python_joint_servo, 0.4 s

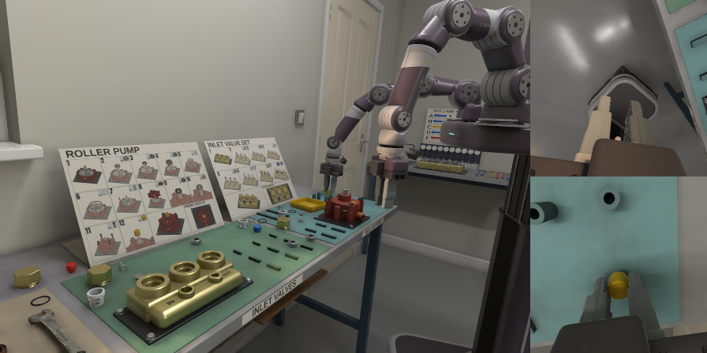R joints 4 80 12 57 0 31 -72, 550 -221 32, 1 0 -100, 93 -37 1, 22. L joints 31 28 48 87 2 18 -1, 363 367 151, 0 -1 -100, 52 -85 1, 19. Torso joints 898. Base. Camera 453 1260 378, 26 -94 -20, -96 -28 5
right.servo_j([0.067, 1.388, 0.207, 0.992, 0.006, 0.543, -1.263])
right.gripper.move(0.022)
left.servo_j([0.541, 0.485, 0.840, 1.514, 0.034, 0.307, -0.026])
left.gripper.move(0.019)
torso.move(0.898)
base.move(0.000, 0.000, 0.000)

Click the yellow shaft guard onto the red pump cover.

right.servo_j([0.009, 1.128, 0.258, 1.201, 0.004, 0.545, -1.203])
right.gripper.move(0.000)
left.servo_j([0.541, 0.485, 0.840, 1.513, 0.035, 0.307, -0.027])
